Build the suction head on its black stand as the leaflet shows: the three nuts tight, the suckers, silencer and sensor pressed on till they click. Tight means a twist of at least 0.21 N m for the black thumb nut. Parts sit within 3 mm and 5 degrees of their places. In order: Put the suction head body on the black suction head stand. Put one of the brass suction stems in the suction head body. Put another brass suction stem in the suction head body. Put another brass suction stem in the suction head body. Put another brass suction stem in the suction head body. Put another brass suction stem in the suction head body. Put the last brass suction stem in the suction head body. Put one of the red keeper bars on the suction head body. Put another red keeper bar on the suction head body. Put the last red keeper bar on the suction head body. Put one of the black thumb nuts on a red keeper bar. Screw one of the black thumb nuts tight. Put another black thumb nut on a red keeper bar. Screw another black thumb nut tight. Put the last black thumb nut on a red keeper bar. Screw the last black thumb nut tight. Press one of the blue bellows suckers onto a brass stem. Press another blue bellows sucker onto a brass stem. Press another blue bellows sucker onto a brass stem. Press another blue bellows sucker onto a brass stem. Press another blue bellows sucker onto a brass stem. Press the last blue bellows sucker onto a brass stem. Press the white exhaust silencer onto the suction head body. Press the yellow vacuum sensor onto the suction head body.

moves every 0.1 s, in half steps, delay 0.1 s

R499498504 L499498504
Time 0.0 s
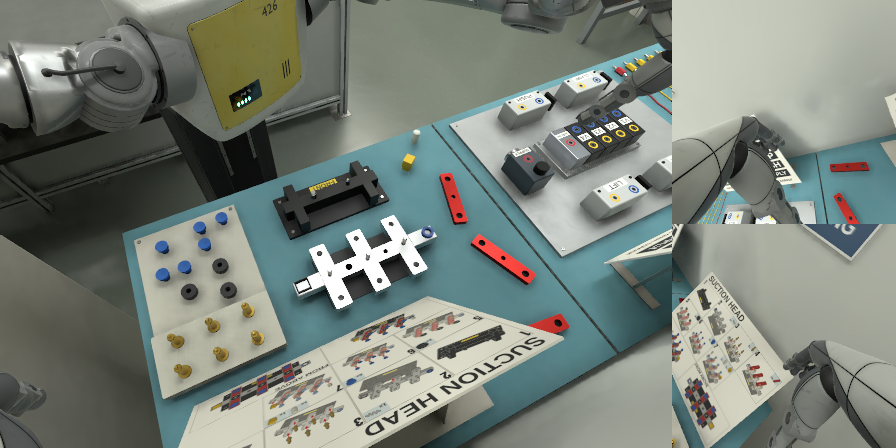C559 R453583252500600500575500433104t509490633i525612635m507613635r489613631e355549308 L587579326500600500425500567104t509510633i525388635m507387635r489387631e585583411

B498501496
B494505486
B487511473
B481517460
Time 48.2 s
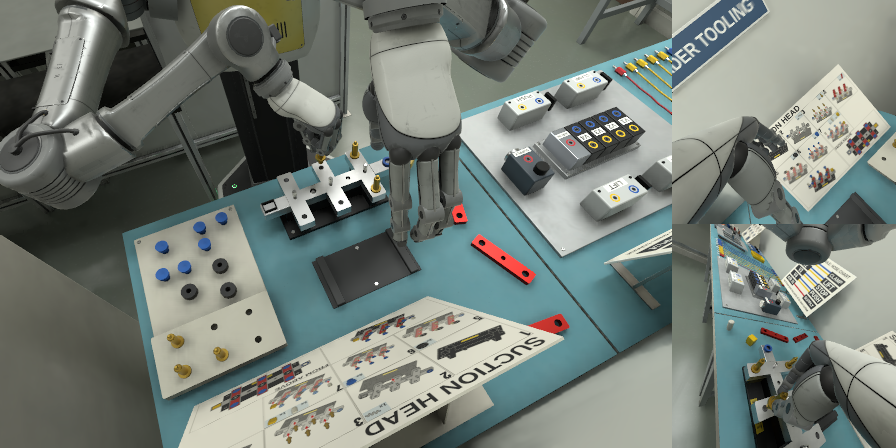C559 R494632372500600500594500467000t517539633i517561635m507549568r489546561e394610343 L516579312500600500474500597104t509510633i525388635m507387635r489387631e560583384

Rt501513495
Rt501514495
Rt501513495
Rt501513496
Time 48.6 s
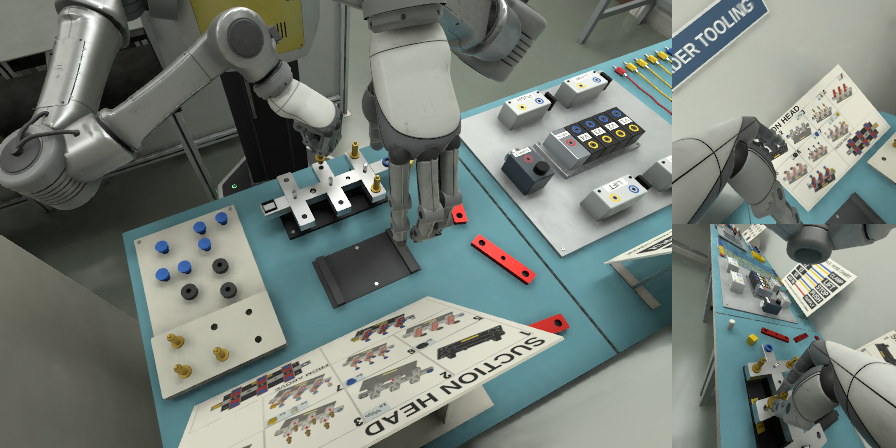C559 R494632372500600500594500467000t517539633i517561635m507549568r489546561e394610343 L516579312500600500474500597104t509510633i525388635m507387635r489387631e560583384

Rt501513496
Rt501513496
R498498501t501513495
R496500501t501513495
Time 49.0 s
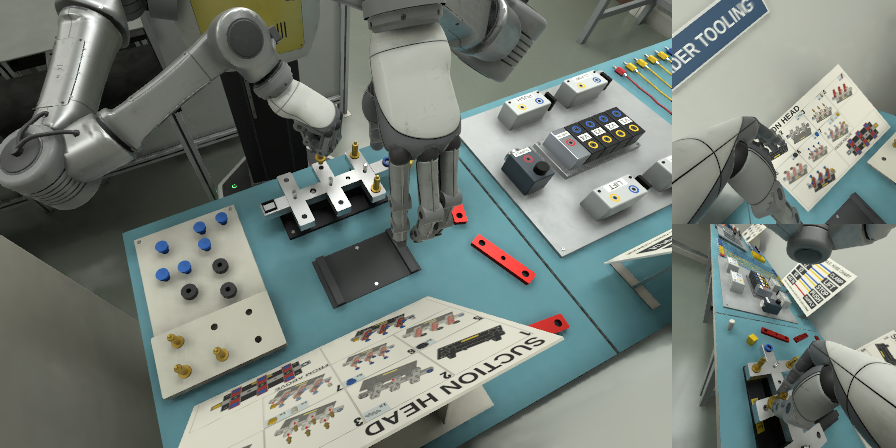C559 R494632372500600500594500467000t517539633i517561635m507549568r489546561e394610343 L516579312500600500474500597104t509510633i525388635m507387635r489387631e560583384

Rt501513495
Rt501513496
Rt501513496
R501498502t501513496
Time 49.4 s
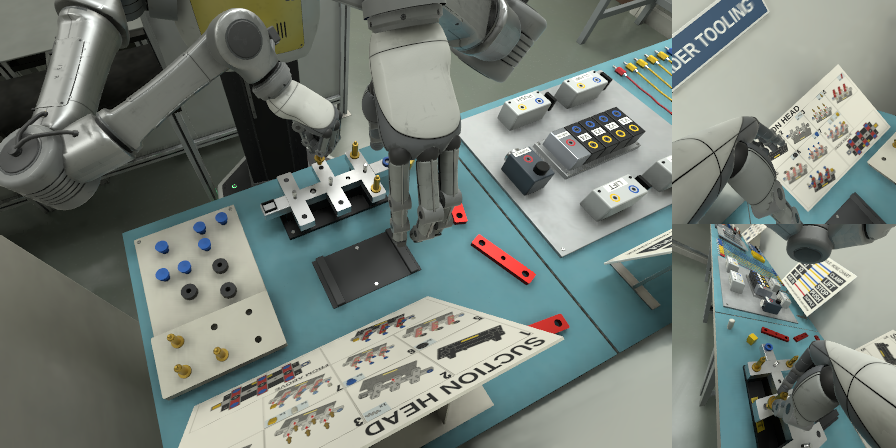C559 R494633372500600500594500467000t517539633i517561635m507549568r489546561e394610343 L516579312500600500474500597104t509510633i525388635m507387635r489387631e560583384

Rt501513496
Rt501513496
Rt501514495
Rt501514495
Rt501513495
Rt501513496
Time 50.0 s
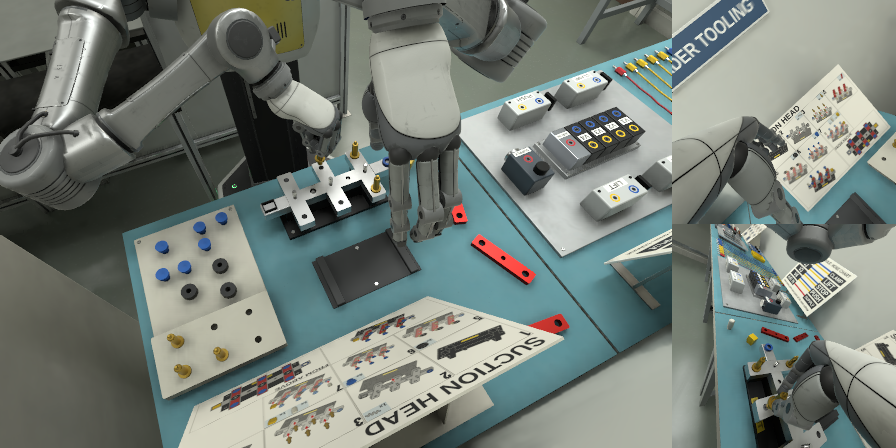C559 R494633372500600500594500467000t517539633i517561635m507549568r489546561e394610343 L516579312500600500474500597104t509510633i525388635m507387635r489387631e560583384

Rt501513496
R499500503497502499500t501513496
R497506505t501513495
R498510507497500499500t501513495
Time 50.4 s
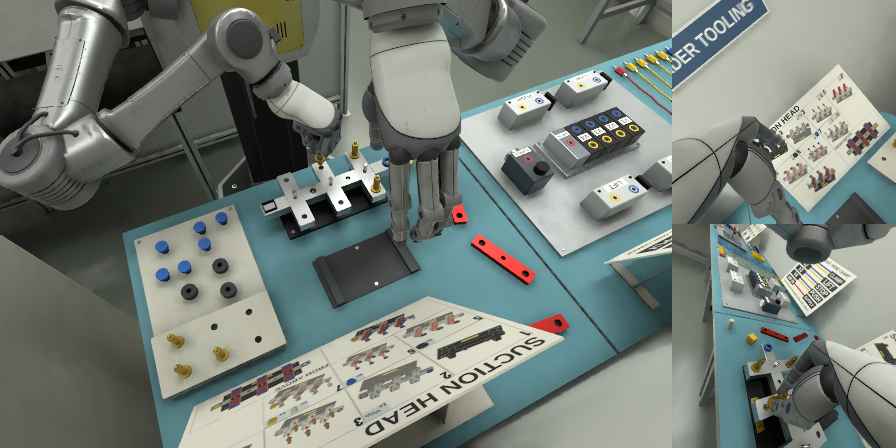C559 R494633372501600499594499466000t517539633i517561635m507549568r489546561e394611343 L516579312500600500474500597104t509510633i525388635m507387635r489387631e560583384

R499510504t501513495
R501506502t501513496
R502504499t501513496
R500508500t501513496
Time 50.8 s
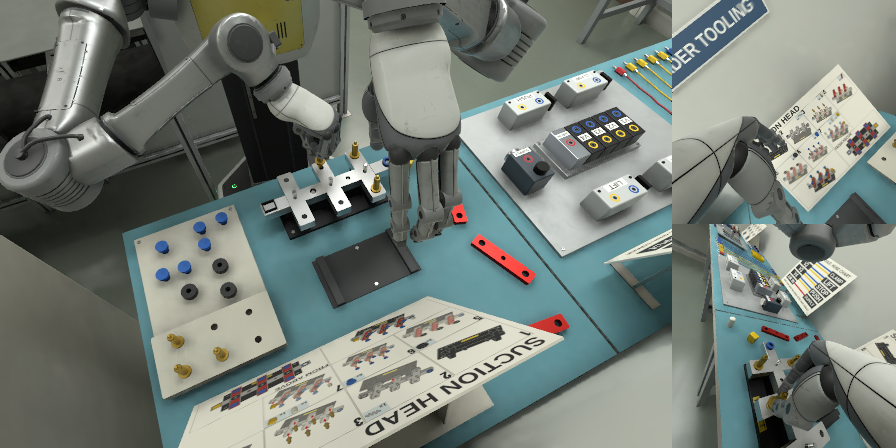C559 R494635372501600499594499466000t517539633i517561635m507549568r489546561e394612344 L516579312500600500474500597104t509510633i525388635m507387635r489387631e560583384

R498512501t501513496
R499512503t501513495
R499512503t501514495
R499510503t501513495
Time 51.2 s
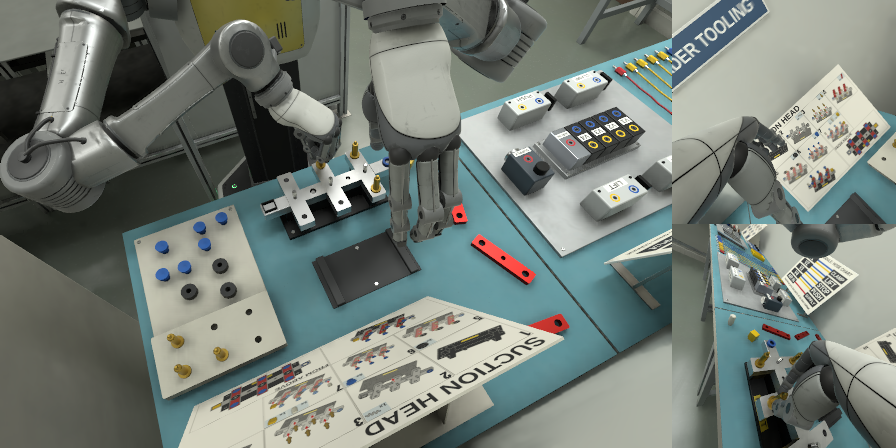C559 R494638372501600499594499466000t517539633i517561635m507549568r489546561e393615344 L516579312500600500474500597104t509510633i525388635m507387635r489387631e560583384

Rt501513496
Rt500513496
Rt500513496
Rt501513495
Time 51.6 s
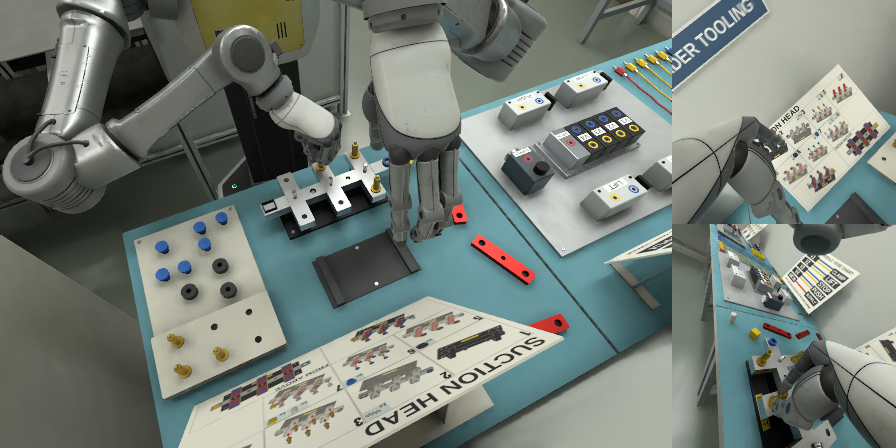C559 R494639372501600499594499466000t517539633i517561635m507549568r489546561e393615344 L516579312500600500474500597104t509510633i525388635m507387635r489387631e560583384

Rt500507498i501493498
Rt500500499i500499500
Rt500499500i500501500
hold
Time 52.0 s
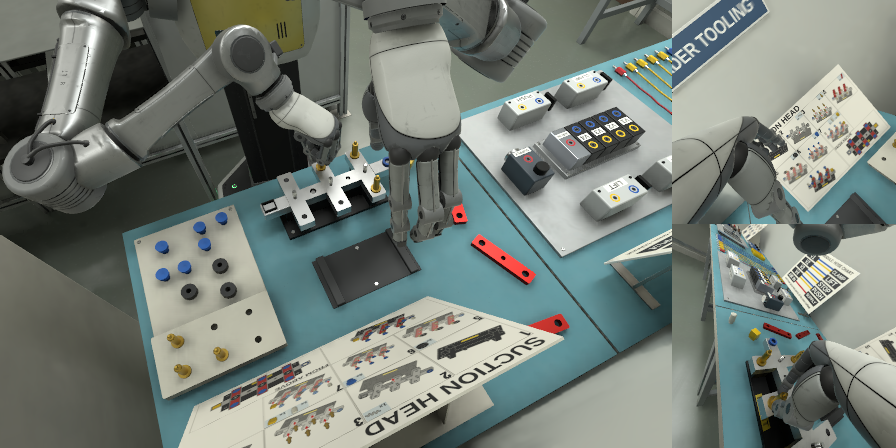C559 R494639372501600499594499466002t516537633i517563635m507549568r489546561e393615344 L516579312500600500474500597104t509510633i525388635m507387635r489387631e560583384

Rt500499500i500501500
Ri500501500
R501490502t499495500i499505500m500500501
R501474502t499492500i499510500m500501504r500498505
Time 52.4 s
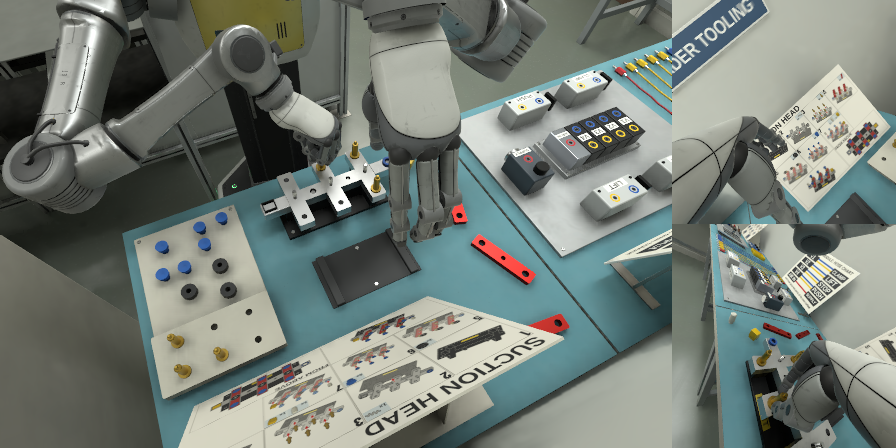C559 R494637372501600499594498466007t516534633i517566635m507549568r489546561e393615344 L516579312500600500474500597104t509510633i525388635m507387635r489387631e560583384

R495462491t498492500i499510500m500499507r500499506
R484456469m500496506r500499506
R474462443t500497500m500499506r500499506
R463480417m500500505
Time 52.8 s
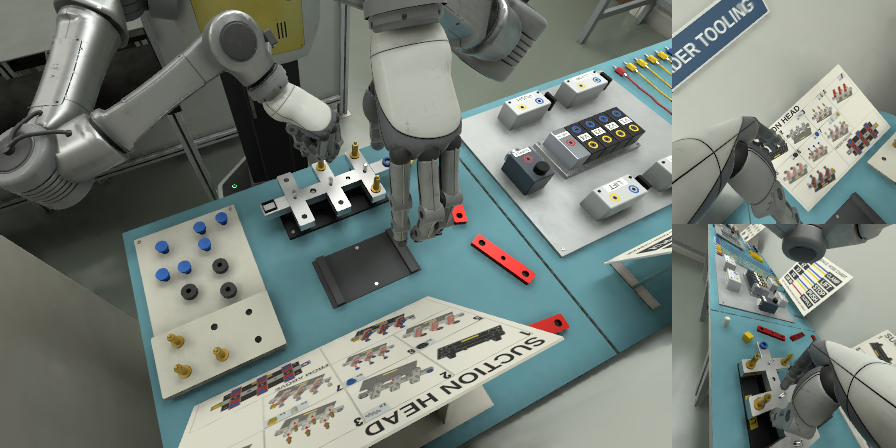C559 R491630365501600498594498466016t515528633i516575635m507546576r489544568e388608343 L516579312500600500474500597104t509510633i525388635m507387635r489387631e560583384

R457498404t500499501r500499503
R456504401
R456504401m500500502
R456506401501500502500m500500501
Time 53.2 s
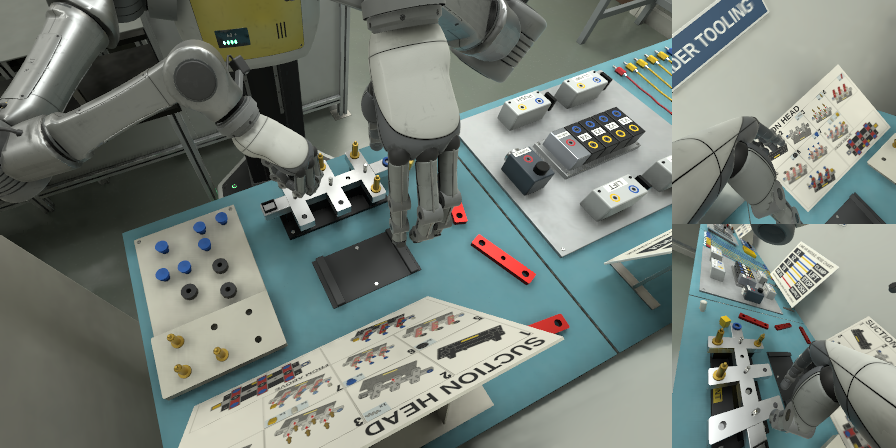C559 R482630344501600499594499466018t515527634i516575635m507547579r489544571e373607346 L516579312500600500474500597104t509510633i525388635m507387635r489387631e560583384

R457506403
R458506402
R458504402e475490508
R457504403e481490506
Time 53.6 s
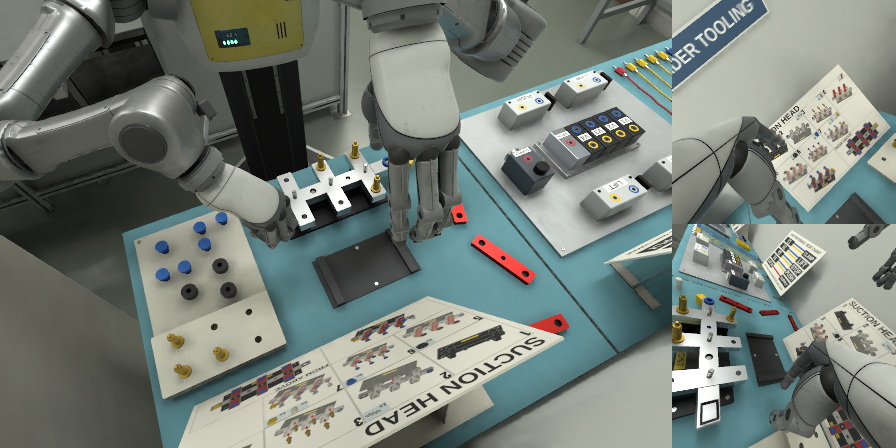C559 R473632322500600500594500467018t515527634i516575635m507547580r489544571e365605348 L516579312500600500474500597104t509510633i525388635m507387635r489387631e561583385

R458504402e488488502
R458506402e499492498
R458504402
R459506404
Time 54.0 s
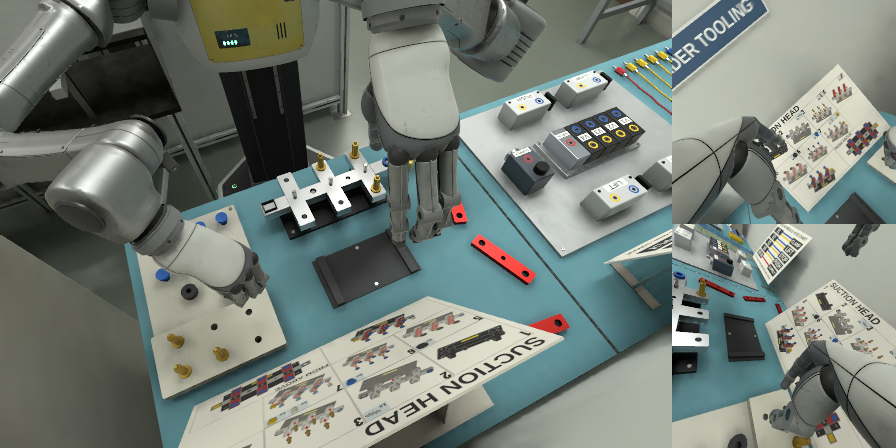C559 R462634298501600500594500467018t515527634i516575635m507547580r489544571e363602348 L516579312500600500474500597104t509510633i525388635m507387635r489387631e560583384

R462512413498502501500
R469520430
R479522454
R491520480
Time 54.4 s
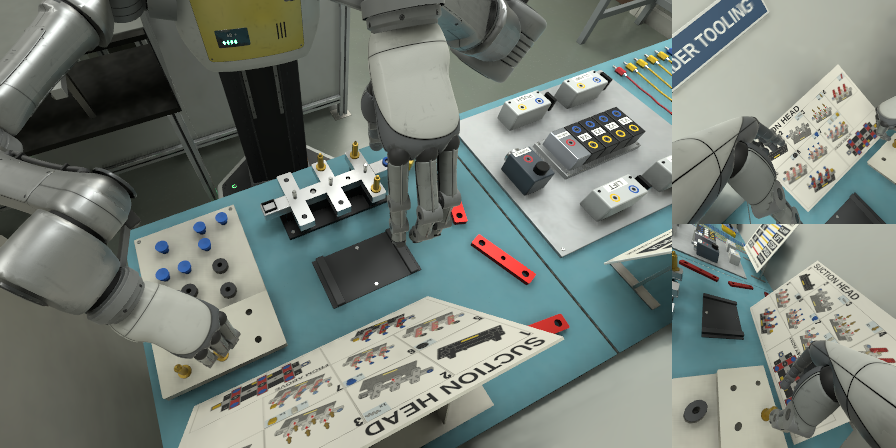C559 R456638284501600500594499466018t515527634i516575635m507547580r489544571e366603347 L516579312500600500474500597104t509510633i525388635m507387635r489387631e561583384

R499514498
hold
hold
hold
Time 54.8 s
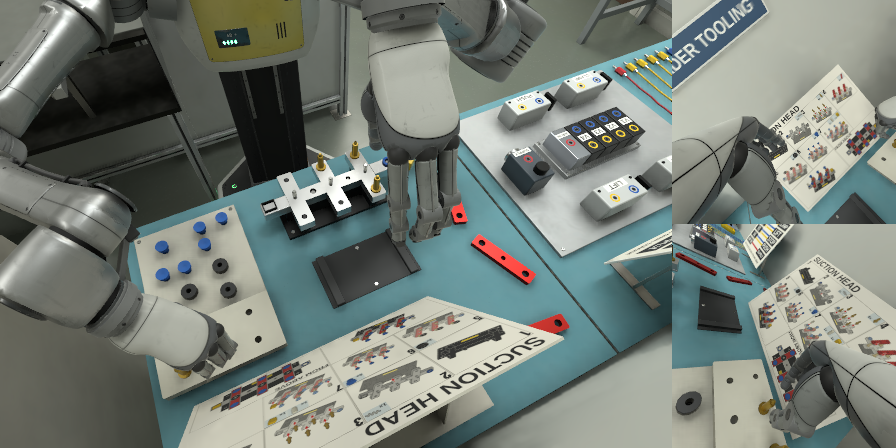C559 R456640284500600499594499466018t515527634i516575635m507547580r489544571e366604347 L516579312500600500474500597104t509510633i525388635m507387635r489387631e561583384

R501498502
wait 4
R501496504
hold
hold
hold
R503514501t501504500i500497500
R505530503t501508500i500494500
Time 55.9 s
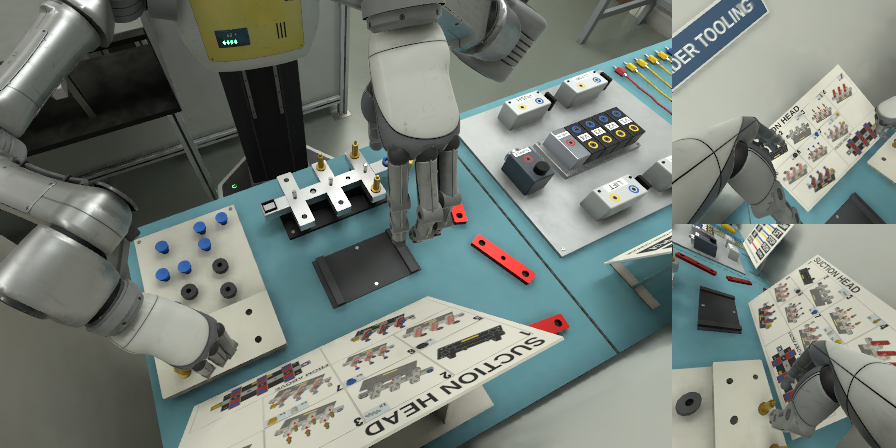C559 R456641284500600499594500466017t515527634i516575635m507547580r489544571e366605347 L516579312500600500474500597104t509510633i525388635m507387635r489387631e561583384

R503536503503500501500t502510500i501491500
R501532502t502510500i501489500
R501524502500500500500t501504500i500496500
R501512504t500503500i500496500
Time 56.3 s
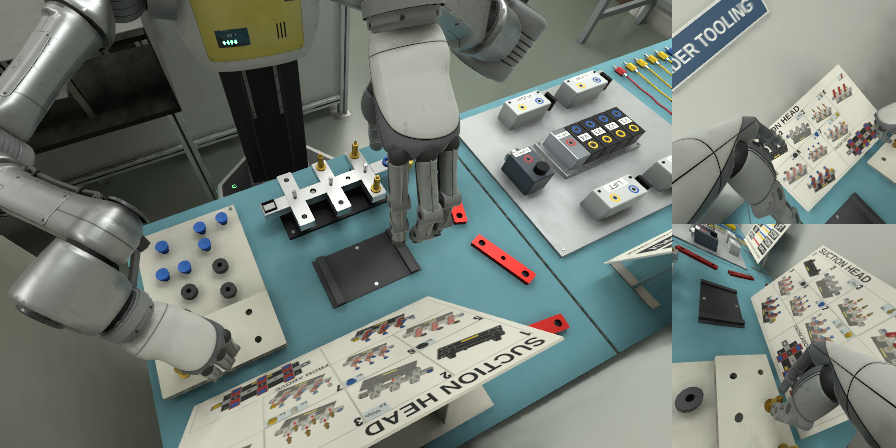C559 R457648284500600501594500466002t516538635i517564636m507547580r489544571e367608348 L516579312500600500474500597104t509510633i525388635m507387635r489387631e561583384

R501504504t500503499i500497499
R501500502t501509497i502491497m500500498r500500498
Rt501514495i502487495m500500496r500500497
Rt501515495i502487495r500500497
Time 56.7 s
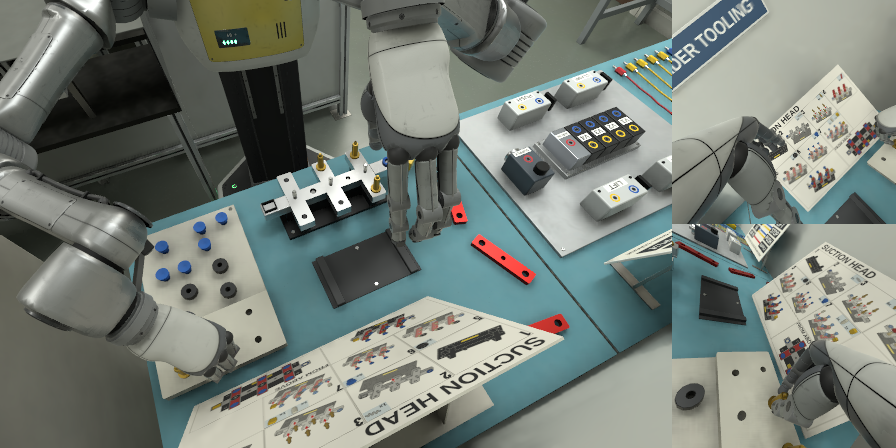C559 R457649284500600500594500466000t517539634i518562635m507547579r489544570e367609348 L516579312500600500474500597104t509510633i525388635m507387635r489387631e561583384

Rt501514495i502486495m500500497r500500497
Rt501514495m500500497r500500497
R501496502t501514495m500500497r500500497
R501486502t501514495m500500497r500500497
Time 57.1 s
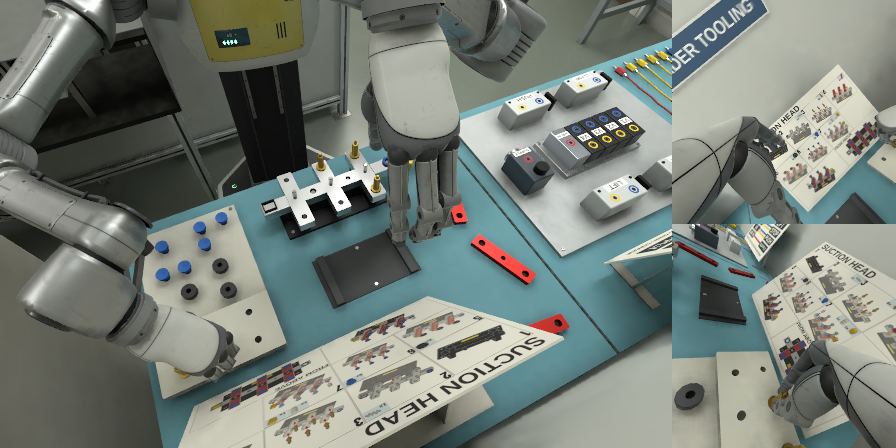C559 R457649284500600500594500466000t517540634i517562635m507547575r490544566e367609348 L516579312500600500474500597104t509510633i525388635m507387635r489387631e561583384

R501474504t501514495m500500497r500501497
R504466507t501514495m500500497r500501497
R509464516t501514495m500500497
R524466536t501514495m500500497r500501498
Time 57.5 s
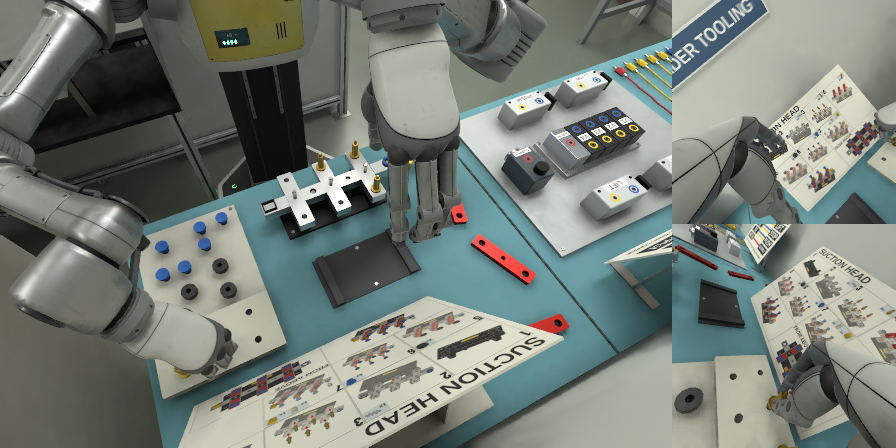C559 R457644284500600500594500466000t517540634i517562635m507547571r489545562e367606347 L516579312500600500474500597104t509510633i525388635m507387635r489387631e561583384

R536468556t501514495m500501497
R548474573t501514495r499502499
R556478583t501514495e511498496
R561482586t501514495e517498495
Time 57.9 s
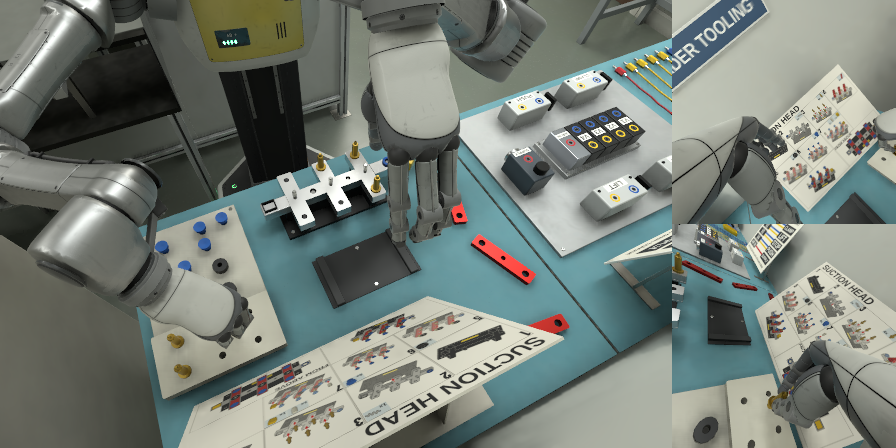C559 R467637299500600500594500466000t517540634i517562635m507548568r489546560e368605347 L516579312500600500474500597104t509510633i525388635m507387635r489387631e561583384

R561484586t501514495
R558484584t501514495
R558484584t501514495
R558484584t501513495
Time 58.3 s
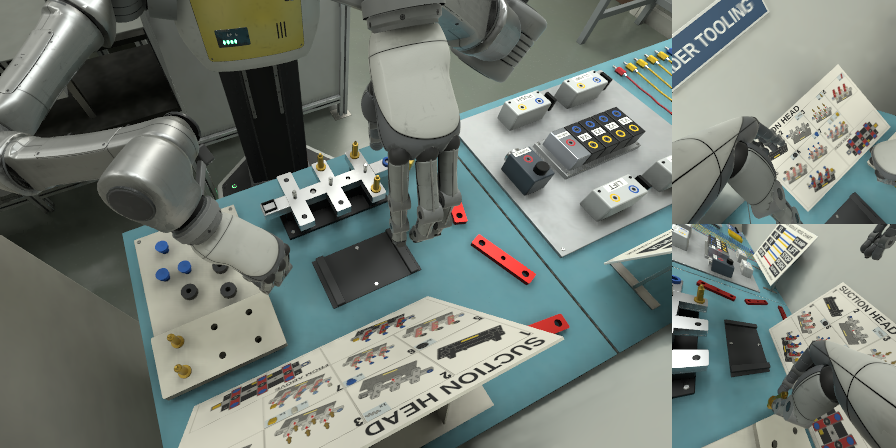C559 R480634317500600500594500466000t517540634i517562635m507548568r489547560e373605345 L516579312500600500474500597104t509510633i525388635m507387635r489387631e561583384

R559484586t501513495
R559482586t501514495
R558482584t501514495
R558486582t501514495
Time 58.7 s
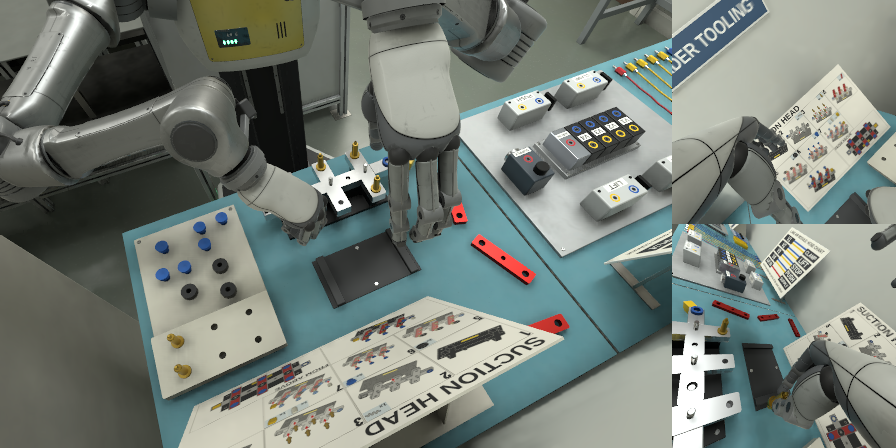C559 R491631333500600500594500466000t517540634i517562635m507548568r489547560e384605343 L516579312500600500474500597104t509510633i525388635m507387635r489387631e560583384

R555488581502498499500t501514495
R546496572t501514496
R536506556t501514496
R520512531t501514495
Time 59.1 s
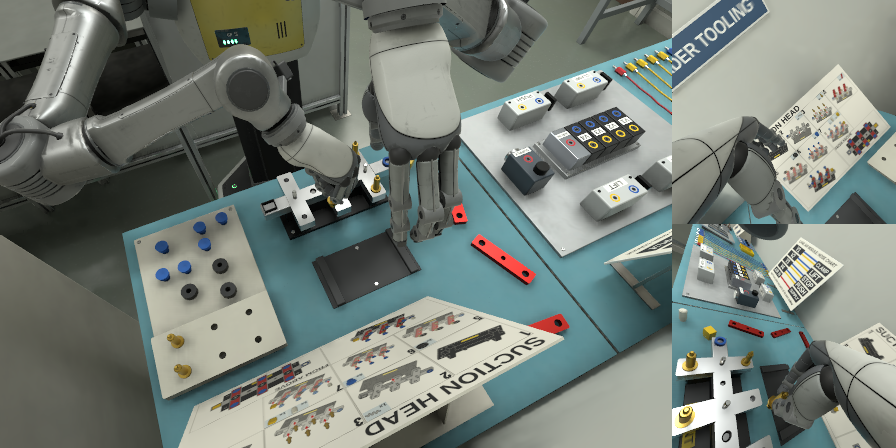C559 R503630348499600501594501466000t517540634i517562635m507548568r489547560e396606342 L516579312500600500474500597104t509510633i525388635m507387635r489387631e560583384

R507514515t501514495
Rt501514495
Rt501514495
Rt501514495
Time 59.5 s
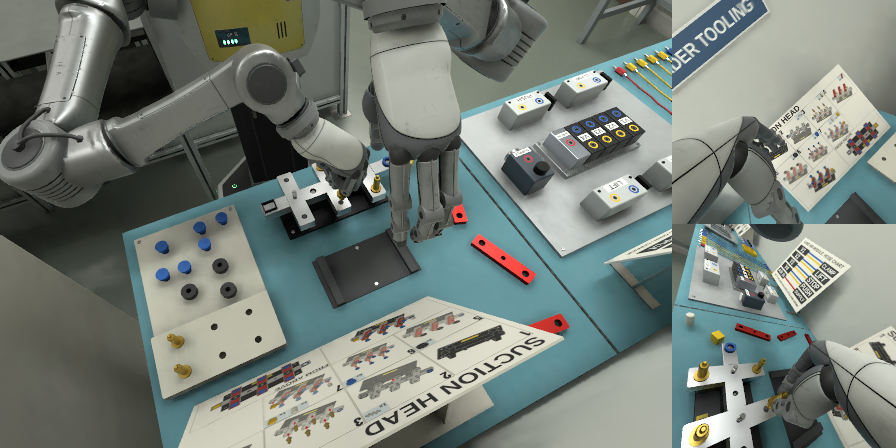C559 R504632351500600501594501467000t517540634i517562635m507548568r489547560e397607342 L516579312500600500474500597104t509510633i525388635m507387635r489387631e560583384

Rt501514495
Rt501514495
Rt501514495
Rt501514495
Rt501514495
R498500501t501514495
Rt501514495
Rt501513495
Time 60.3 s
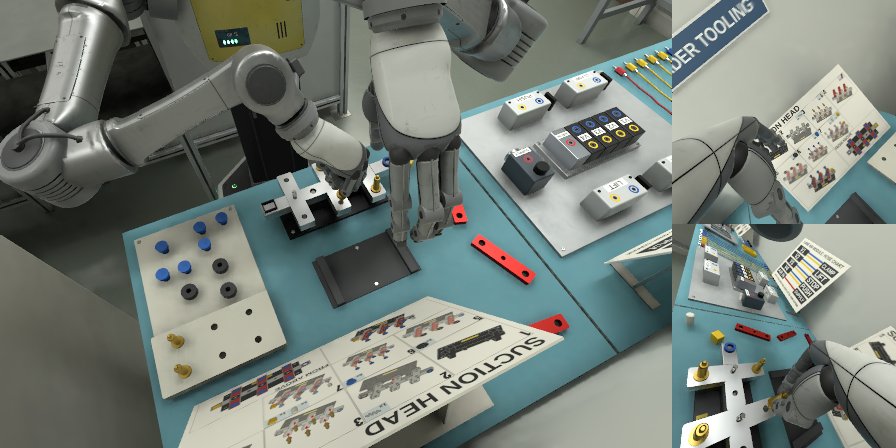C559 R504633351500600501594501467000t517540634i517562635m507548568r489547560e397607342 L516579312500600500474500597104t509510633i525388635m507387635r489387631e561583385

Rt501513495
Rt501514495
Rt501514496
Rt500514496
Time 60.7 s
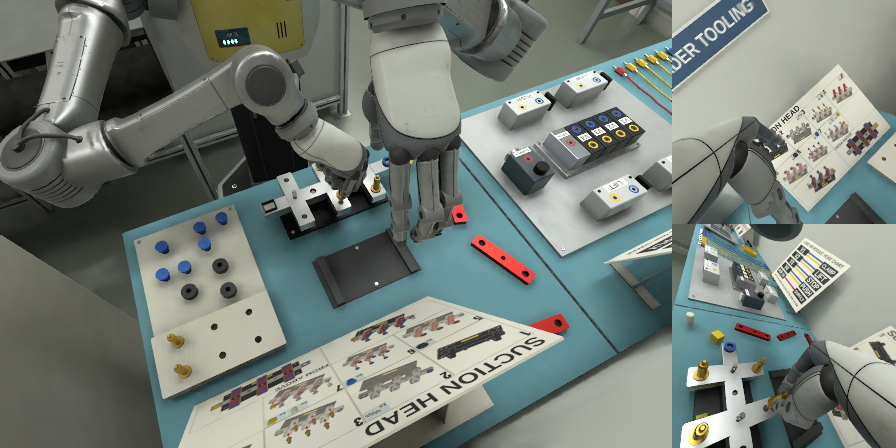C559 R504633351500600501594501467000t517540634i517562635m507548568r489547560e397607342 L516579312500600500474500597104t509510633i525388635m507387635r489387631e561583384

Rt501514495
Rt501514495
Rt501514495
Rt500513495
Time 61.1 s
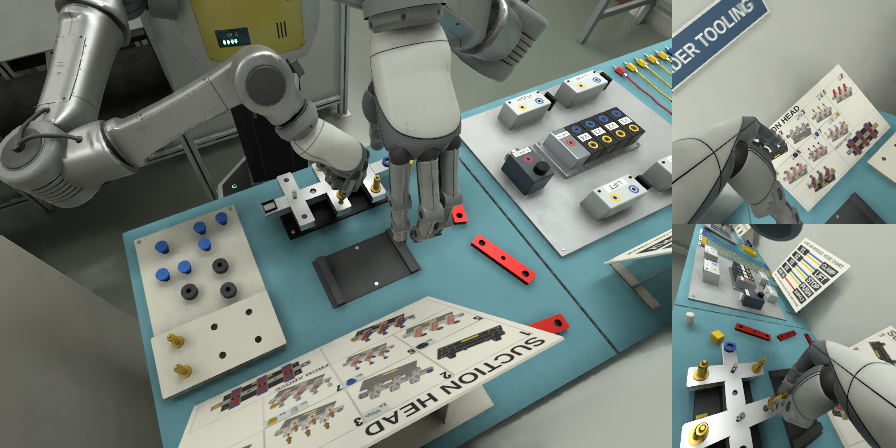C559 R504633351500600501594501467000t517540634i517562635m507548568r489547560e397607342 L516579312500600500474500597104t509510633i525388635m507387635r489387631e561583384

Rt500513495
Rt500514495
R497500503497502499500t500514496
R494506508495502497500t500514496
R492508509495500497500t500514495
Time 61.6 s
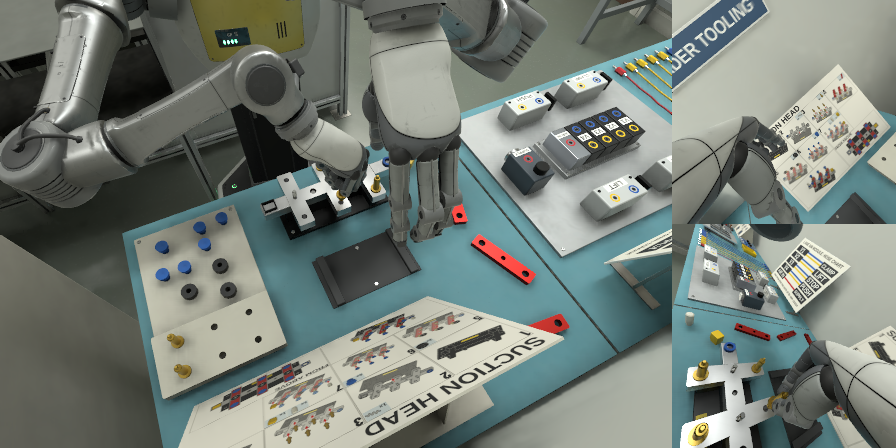C559 R504633351501600499594499466000t517540634i517562635m507548568r489547560e396608343 L516579312500600500474500597104t509510633i525388635m507387635r489387631e561583384

R495508504t500514495
R500508500t500514495
R502506499t500514495
R502506499t500514495
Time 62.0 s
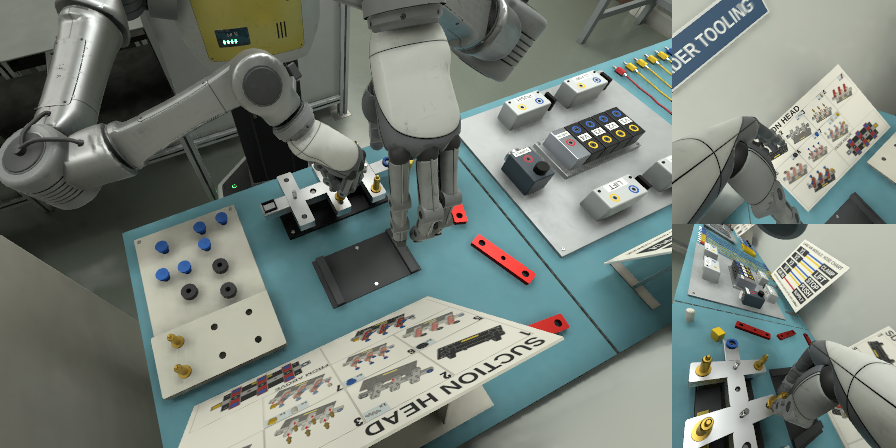C559 R504635351501600498594498466000t517540634i517562635m507548568r489547560e396610343 L516579312500600500474500597104t509510633i525388635m507387635r489387631e561583384

R499510503t500514495
R497514503t500514495
R499514503t500514495
R499510503t500513495
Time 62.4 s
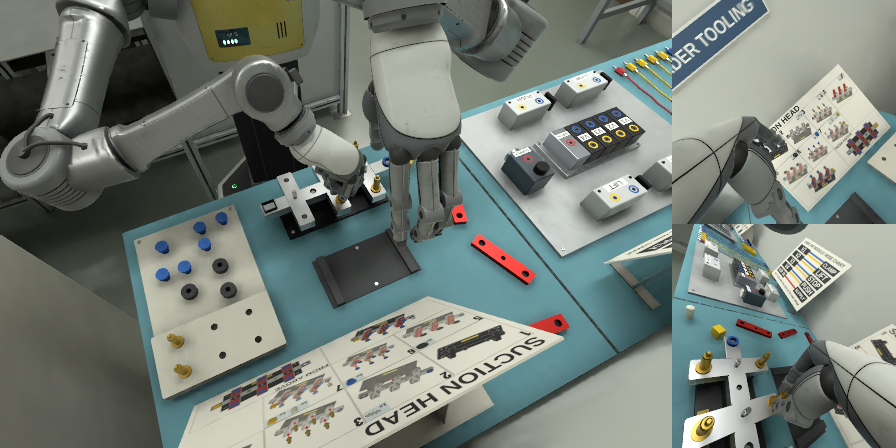C559 R504638351501600498594498466000t517540634i517562635m507548568r489547560e395612343 L516579312500600500474500597104t509510633i525388635m507387635r489387631e561583384

Rt500513495
Rt500514495
Rt500514496
Rt500514496
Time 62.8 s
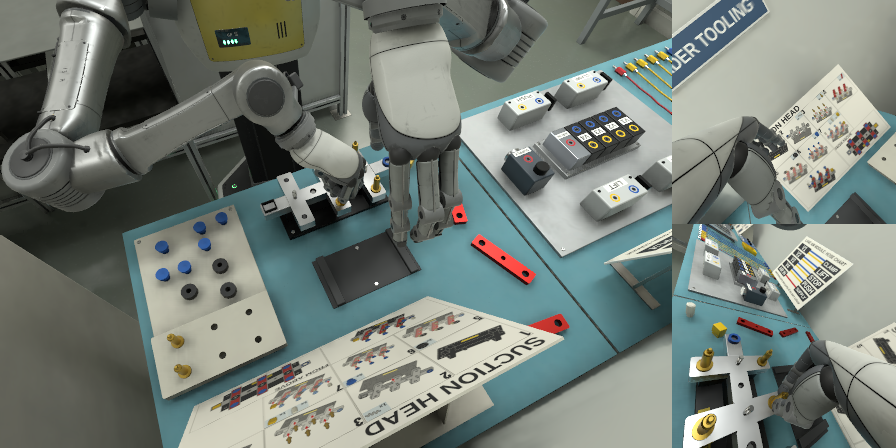C559 R504639351501600498594498466000t517540634i517562635m507548568r489547560e395612344 L516579312500600500474500597104t509510633i525388635m507387635r489387631e561583384

Rt500507498i501493498
Rt500500499i500499500
R501496502t500499500i500501500
hold
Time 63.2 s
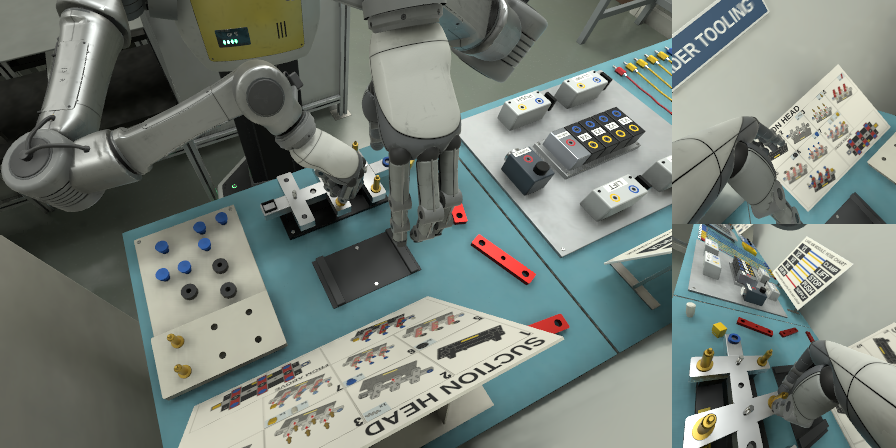C559 R504639351501600498594498466001t517538634i517563635m507548568r489547560e395612344 L516579312500600500474500597104t509510633i525388635m507387635r489387631e561583384

Rt500500499i500501500
Rt500499500i500501500
R499490503t499495500i499505500m500500501
R499478503t498491500i499509500m500500502r500498505
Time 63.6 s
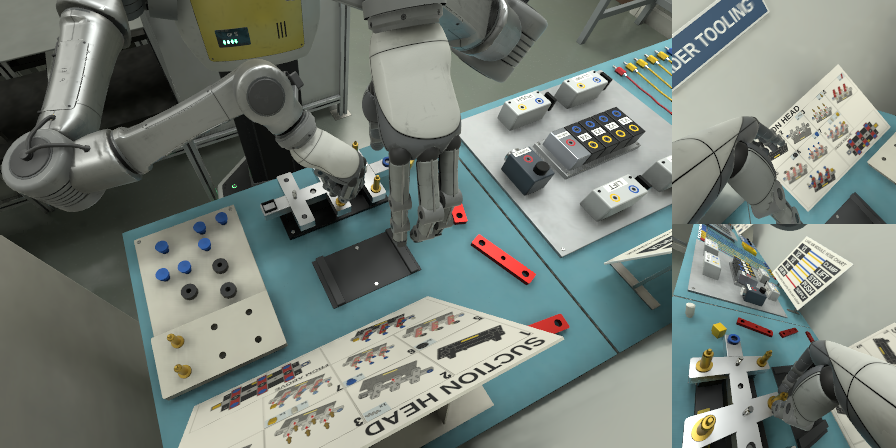C559 R504638351501600498594498466003t516537634i517565635m507548568r489547560e395612343 L516579312500600500474500597104t509510633i525388635m507387635r489387631e561583384

R490464495t498490500i499509500m500499508r501497507
R477456480500498500500m500499505r501497507
R456462461500494500500m499499507r500499506
R438480442500492500500i500501500m499500506r500500504
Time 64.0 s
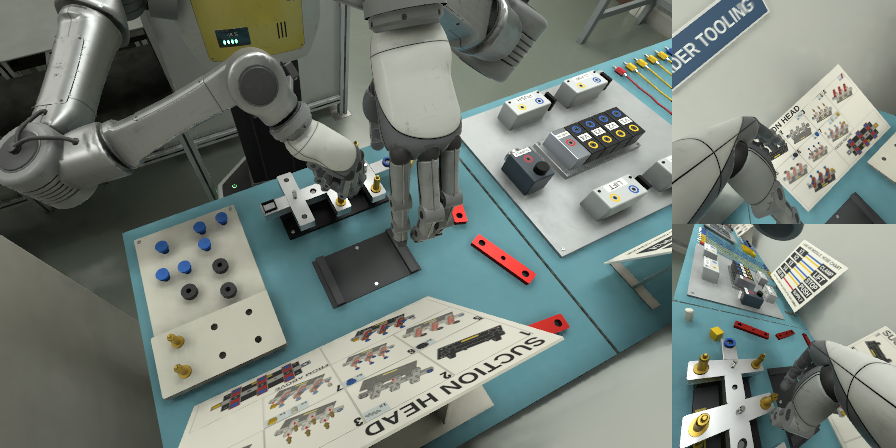C559 R499630347501600498595498468018t515527634i516575635m507547575r489543568e390606343 L516579312500600500474500597104t509510633i525388635m507387635r489387631e561583384

R426496431502492499500
R421502430503492501500
R421504430501492502500
R425504429500492500500m500500501
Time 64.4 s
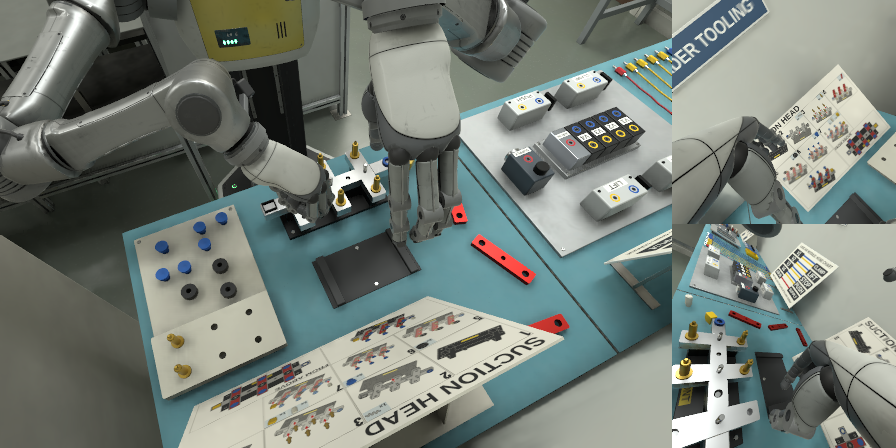C559 R485630334501600499596499473019t515526634i516576635m507547579r489544571e373605345 L516579312500600500474500597104t509510633i525388635m507387635r489387631e561583385

R425506429500492500500
R423506430501492502500
R423506430501492502500
R425504429501492502500
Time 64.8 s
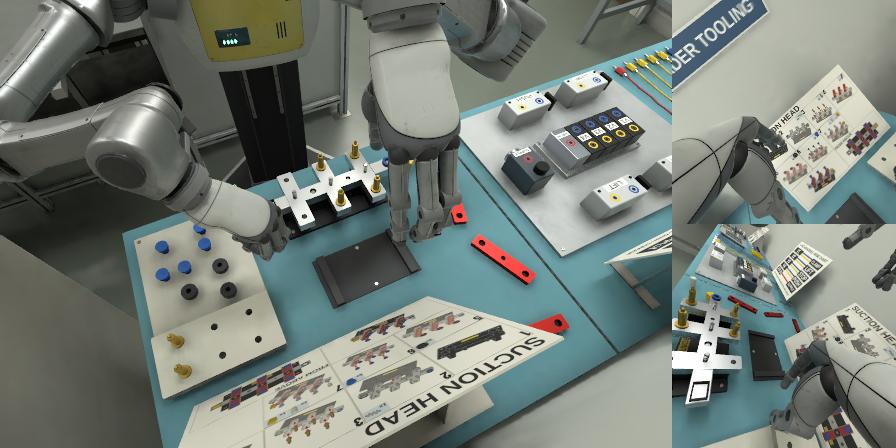C559 R468632318501600500598499479019t515526634i516576635m507547580r489544571e361603349 L516579312500600500474500597104t509510633i525388635m507387635r489387631e561583385

R425504429501492502500
R423506430499492503500e476488510
R426506431498492501500
R426506431500492500500
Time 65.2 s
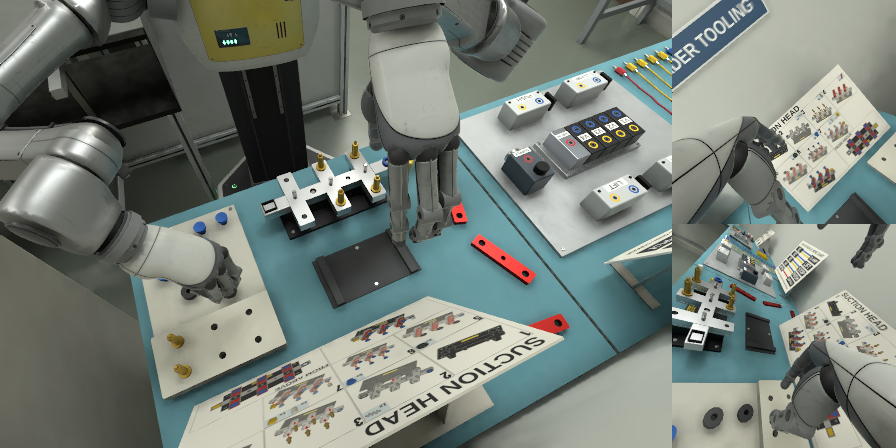C559 R450634300501600500599499486019t515526634i516576635m507547580r489544571e354601352 L516579312500600500474500597104t509510633i525388635m507387635r489387631e561583385

R435512439501492502500
R447520452499494503500
R468522470499496503500
R486518488
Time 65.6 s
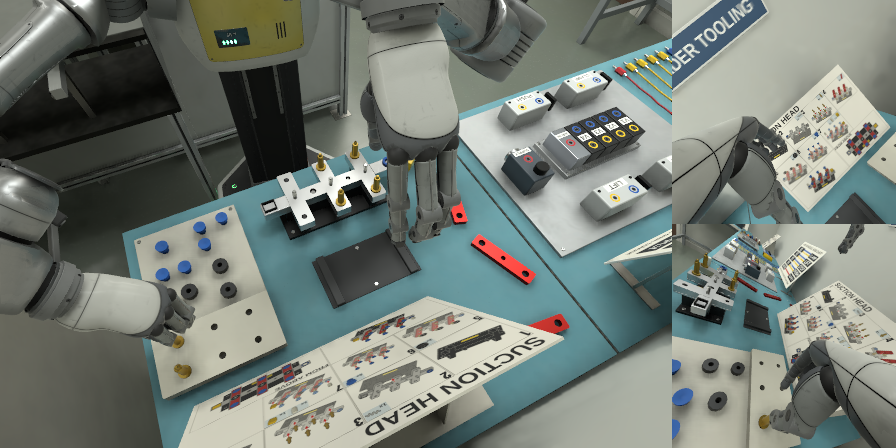C559 R438637290501600500600499491019t515526634i516576635m507547580r489544571e354602352 L516579312500600500474500597104t509510633i525388635m507387635r489387631e561583385

R497512499
hold
hold
R503498503
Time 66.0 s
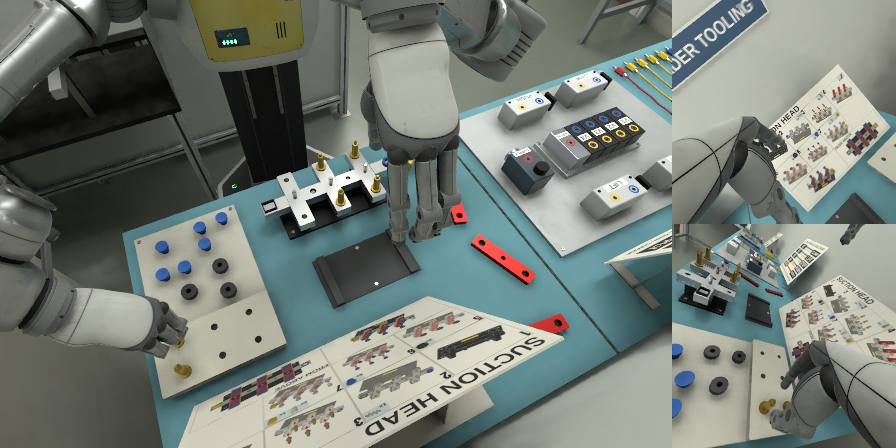C559 R437640289500600500600500491019t515526634i516576635m507547580r489544571e354603352 L516579312500600500474500597104t509510633i525388635m507387635r489387631e561583385

hold
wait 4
R501496504
hold
hold
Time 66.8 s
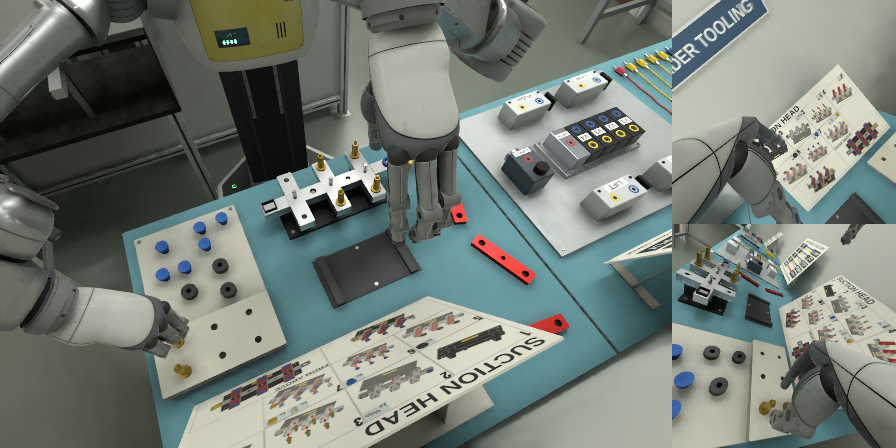C559 R438640289500600500600500491019t515526634i516576635m507547580r489544571e354603352 L516579312500600500474500597104t509510633i525388635m507387635r489387631e561583384

hold
R503514503t501503500i500497500
R504530501t501506500i500493500
R504536501t501509500i500490500
R503532501t502510500i501489500
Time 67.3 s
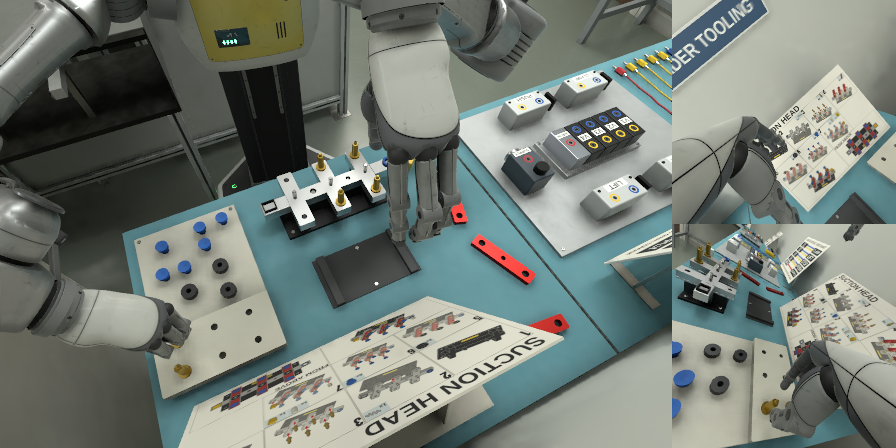C559 R438645289500600500600500491010t515532634i516570636m507547580r489544571e355606353 L516579312500600500474500597104t509510633i525388635m507387635r489387631e561583384

R501522504t500501499i500497499
R501512504t500506499i501493498m500500498r500500499
Rt501512497i502488496m500500496r500500497
R501500502t501515496i502486496
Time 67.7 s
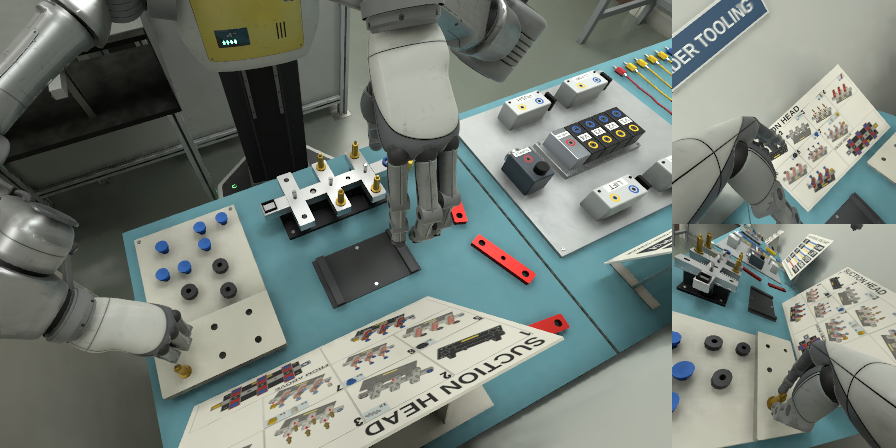C559 R438649289500600500600500491001t516537634i517562634m507547578r489544570e355607353 L515579312500600500474500597104t509510633i525388635m507387635r489387631e561583384

Rt501514496m500500497r500500497
Rt501514495i502487495m500500497r500500497
Rt501514495m500500497r500500497
Rt501514495m500500497r500500497
